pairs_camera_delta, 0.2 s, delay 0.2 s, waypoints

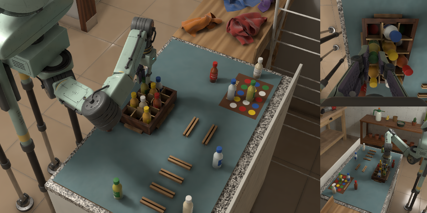R -61 -110 1633, 0 67 74, 87 36 -32, 18. Base. Camera 1273, 0 -67 -74

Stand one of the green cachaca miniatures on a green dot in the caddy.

position x=+0 y=+6 z=+7 rotation rx=-0.2 ry=+0.3 rz=-0.1 grip=-18 | base forward=+0 left=+0 turn_left=+0.0
